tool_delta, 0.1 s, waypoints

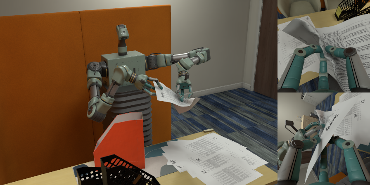R 94 528 1467, 88 46 -6, -45 87 19, 19, tips 0 -18 147, 15 9 147, -16 9 147. L 236 597 1463, -9 69 -71, -80 -48 -37, 1, tips 0 13 143, 9 -5 143, 2 -1 144. Camera 928, -2 34 94, 100 4 0

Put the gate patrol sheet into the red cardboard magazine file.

R501498500499499499487t500507500i494496500m506496500 L500500500500500500533t500474482i469517472m531520462
